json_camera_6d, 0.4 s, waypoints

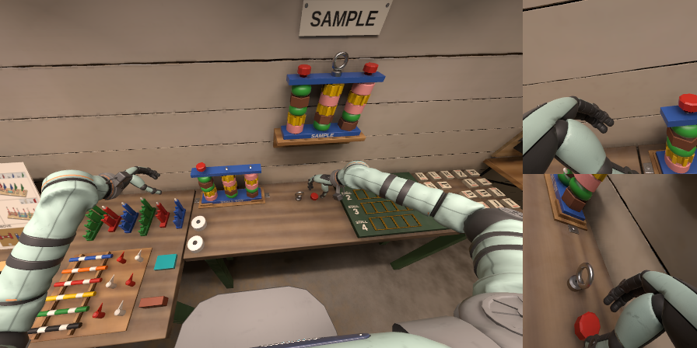R 228 73 723, 0 68 74, -65 -56 51, 43, tips 13 12 105, 17 67 106, 3 67 106. L -327 29 545, 51 36 78, 45 66 -60, 60, tips 13 -3 105, 18 -76 106, 4 -76 105. Base. Head -6 46. Camera 634, 0 -67 -74
{"right": {"position": [0.228, 0.073, 0.723], "rotation": [-0.761, 0.477, -0.440, -0.649, -0.562, 0.512], "gripper": 0.043, "thumb": [0.013, 0.012, 0.105], "index": [0.017, 0.067, 0.106], "middle": [0.003, 0.067, 0.106]}, "left": {"position": [-0.327, 0.029, 0.545], "rotation": [0.732, -0.659, -0.173, 0.452, 0.660, -0.600], "gripper": 0.060, "thumb": [0.013, -0.003, 0.105], "index": [0.018, -0.076, 0.106], "middle": [0.004, -0.076, 0.105]}, "base": [0.000, 0.000, 0.000], "head": [-0.101, 0.798]}

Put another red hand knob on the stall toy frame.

{"right": {"position": [0.227, 0.096, 0.748], "rotation": [-0.761, 0.477, -0.440, -0.649, -0.562, 0.513], "gripper": 0.044, "thumb": [0.013, 0.012, 0.105], "index": [0.017, 0.067, 0.106], "middle": [0.003, 0.067, 0.106]}, "left": {"position": [-0.328, 0.029, 0.545], "rotation": [0.732, -0.659, -0.174, 0.452, 0.660, -0.600], "gripper": 0.061, "thumb": [0.013, -0.003, 0.105], "index": [0.018, -0.076, 0.105], "middle": [0.004, -0.076, 0.105]}, "base": [0.000, 0.000, 0.000], "head": [-0.101, 0.798]}
